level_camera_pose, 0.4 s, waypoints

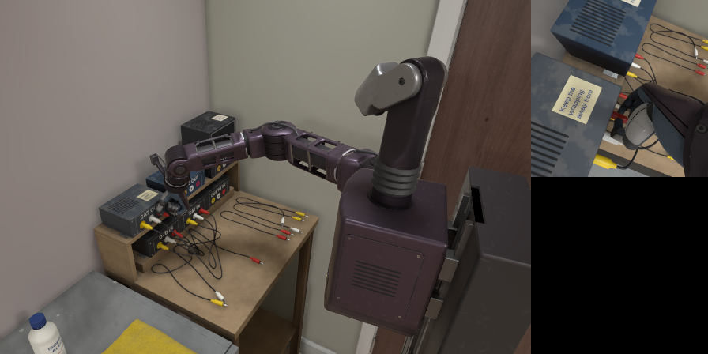R -273 660 872, -59 75 -29, 46 61 64, 0, tips 13 30 89, 15 47 91, 6 38 53, -8 36 47, -18 35 43. Base. Camera 1619, 1 51 86, 100 -3 0
R432665468441575471546561564000t500500500i500500500m500500500r500500500l500500500 B500500500

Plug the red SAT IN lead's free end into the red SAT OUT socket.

R430665468441575471546561564000t506521485i505480484l501499501
